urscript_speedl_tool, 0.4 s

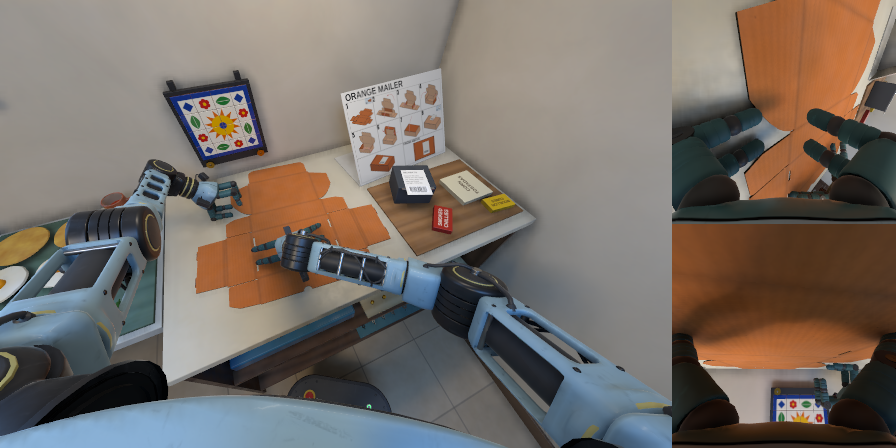R -136 568 375, -28 75 60, -90 1 -44, 112, tips 18 -93 114, 19 96 111, -19 95 113, -19 -94 113. L -318 562 511, 66 73 18, 69 -69 23, 39, tips 19 28 112, 19 -27 112, -19 -28 112, -19 28 113. Base. Head 8 52. Camera 579, 0 79 62, 100 0 0

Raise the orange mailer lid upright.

speedl(in_tool([0.000, 0.001, -0.001, 0.00, 0.00, 0.00]), a=5) # right
rq_move(0) # right
set_thumb([0.002, -0.004, 0.000]) # right
set_index([0.000, 0.000, 0.000]) # right
set_middle([0.000, 0.000, 0.000]) # right
set_ring([0.000, 0.000, 0.000]) # right
speedl(in_tool([0.002, 0.013, 0.001, 0.01, 0.00, 0.01]), a=5) # left
rq_move(161) # left
set_thumb([0.000, 0.000, 0.000]) # left
set_index([0.000, -0.003, 0.003]) # left
set_middle([0.000, 0.000, 0.000]) # left
set_ring([0.000, 0.000, 0.000]) # left
set_base([0.000, 0.000, 0.000])
set_head([0.00, 0.00])
